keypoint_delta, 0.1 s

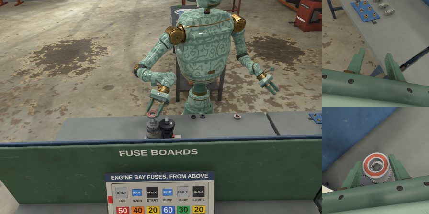R -83 764 971, -45 59 -67, -82 2 57, 57. L 737 891 1314, 61 57 -55, -66 -2 -75, 45. Base. Camera 1018, -3 60 80, 100 5 0

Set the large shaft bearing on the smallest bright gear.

R499515494491499505508499493 L500500500 B500500500
